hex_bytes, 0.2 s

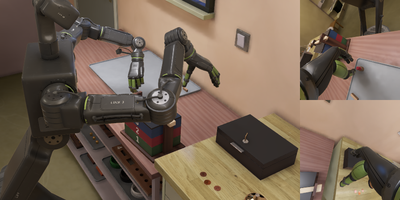R 192 743 1294, 0 100 0, 98 0 19, 96, tips 15 -12 123, 21 106 124, 4 106 125, -13 107 122, -28 104 102. L -66 1006 1692, 15 99 -4, 23 0 97, 26, tips 15 -26 125, 24 -67 125, 6 -68 126, -10 -40 66, -21 -39 60. Base. Camera 1108, 0 54 84, 100 0 0

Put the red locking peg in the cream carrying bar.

8008008008008008000008008008008008008008008008008008008008008008008058208CA800800800B9B800800800800800800800800800800800800800800800800800800
